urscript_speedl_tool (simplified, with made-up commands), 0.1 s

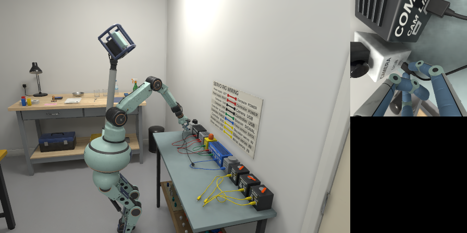R 139 751 1899, 46 86 22, -85 50 -16, 21, tips 0 28 101, 13 1 143, -15 2 145. Base. Camera 795, 1 32 95, 100 -3 0

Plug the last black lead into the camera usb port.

speedl(in_tool([-0.001, -0.013, 0.010, 0.02, -0.03, 0.01]), a=5)
rq_move(243)
set_thumb([0.000, 0.000, 0.000])
set_index([0.000, 0.000, 0.000])
set_middle([0.000, 0.000, 0.000])
set_base([0.000, 0.000, 0.00])
